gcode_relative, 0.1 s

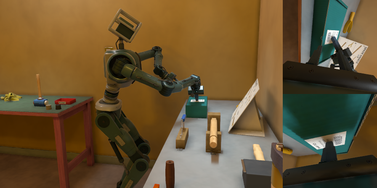R 566 99 104, 17 58 -79, -98 20 -6, 0. L 437 131 187, 75 -15 -65, 63 -13 76, 45. Base. Camera 262 -1830 533, -6 98 -19, 100 5 -3

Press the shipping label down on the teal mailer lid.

T1 G91 G1 X0.0 Y0.0 Z8.5
